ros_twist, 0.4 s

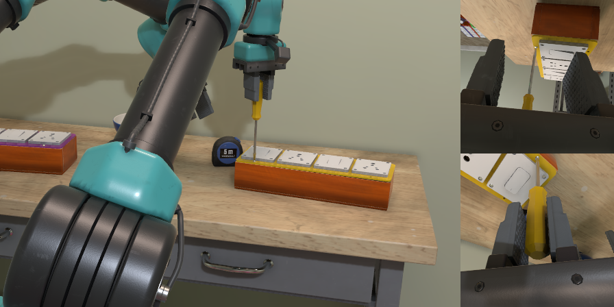R 766 18 212, 0 0 -100, -89 45 0, 20. L 761 163 147, -4 -53 -85, 100 -2 -4, 57. Camera -400 -595 506, 82 48 -31, 51 -86 3

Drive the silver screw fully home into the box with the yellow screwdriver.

right_twist: {linear: {x: 0.004, y: 0.001, z: 0.000}, angular: {x: 0.00, y: 0.01, z: 2.01}}
right_gripper: {position: 0.000}
left_twist: {linear: {x: 0.000, y: 0.000, z: 0.000}, angular: {x: 0.00, y: 0.00, z: 0.00}}
left_gripper: {position: 0.057}
